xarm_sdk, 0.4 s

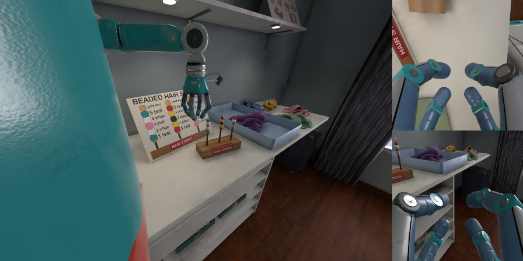R 321 -28 146, 85 53 -1, 38 -61 -70, 30, tips 0 -22 123, 22 0 123, 0 21 123, -22 0 123. L 351 439 244, 0 0 -100, 64 -77 0, 26, tips 0 20 123, 19 0 123, 0 -19 123, -20 0 123. Base. Head 58 28. Camera 126 77 409, 47 75 -47, 85 -53 0
right.set_servo_cartesian([321.3, -27.9, 146.3, -90.5, -45.7, -57.3])
right.set_gripper_position(199)
right.move_thumb(0.0, -21.7, 123.1)
right.move_index(21.5, 0.0, 123.0)
right.move_middle(0.0, 21.2, 123.2)
right.move_ring(-21.5, 0.0, 123.0)
left.set_servo_cartesian([350.9, 439.4, 244.0, -180.0, -0.3, 39.5])
left.set_gripper_position(174)
left.move_thumb(0.0, 19.7, 123.3)
left.move_index(19.5, 0.0, 123.0)
left.move_middle(0.0, -19.5, 122.6)
left.move_ring(-19.8, 0.0, 123.4)
base.move(0.0, 0.0, 0.0)
head.move(58.0, 28.0)

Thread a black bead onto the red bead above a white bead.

right.set_servo_cartesian([320.5, -28.0, 146.6, -90.4, -45.7, -57.4])
right.set_gripper_position(198)
right.move_thumb(0.0, -21.8, 122.8)
right.move_index(21.3, 0.0, 123.2)
right.move_middle(0.0, 21.5, 123.3)
right.move_ring(-21.3, 0.0, 123.2)
left.set_servo_cartesian([349.3, 439.3, 244.0, -180.1, -0.4, 39.5])
left.set_gripper_position(173)
left.move_thumb(0.0, 19.2, 123.3)
left.move_index(18.9, 0.0, 122.7)
left.move_middle(0.0, -19.8, 122.4)
left.move_ring(-19.9, 0.0, 123.4)
base.move(-97.9, -4.3, 2.5)
